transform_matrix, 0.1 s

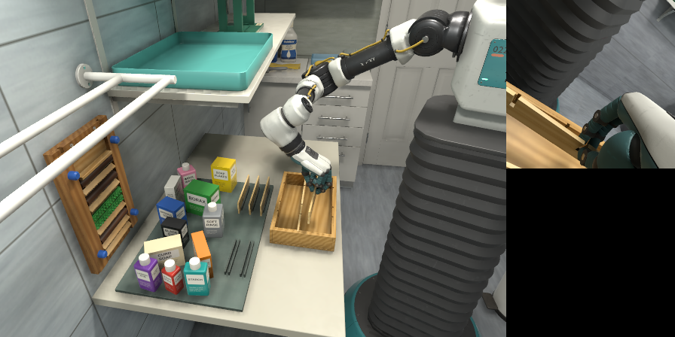R 296 -350 125, 0 5 -100, -30 95 4, 0, tips 16 38 124, 24 54 125, 7 54 125, -10 43 56, -22 42 51. Base. Camera 1049 -59 696, -70 -47 -54, -54 84 -2
matrix: -0.953 -0.302 0.001 0.296 -0.302 0.952 0.045 -0.350 -0.014 0.043 -0.999 0.125; gripper: 0.000; thumb: 0.016 0.038 0.124; index: 0.024 0.054 0.125; middle: 0.007 0.054 0.125; ring: -0.010 0.043 0.056; little: -0.022 0.042 0.051
base: 0.000 0.000 0.000

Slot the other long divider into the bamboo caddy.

matrix: -0.935 -0.355 -0.007 0.288 -0.355 0.934 0.045 -0.351 -0.009 0.044 -0.999 0.113; thumb: 0.017 0.052 0.119; index: 0.022 0.047 0.122; middle: 0.006 0.047 0.122; little: -0.022 0.041 0.051
